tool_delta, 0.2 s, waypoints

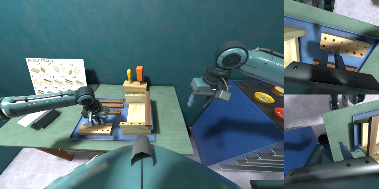R 236 316 258, -1 100 0, -100 -1 2, 50. L -221 479 263, 1 100 1, -100 1 3, 20. Base. Head 0 45. Camera 561, 0 71 71, 100 0 0

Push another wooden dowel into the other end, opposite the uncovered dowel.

R500500500 L500500515500500500500 B500500500
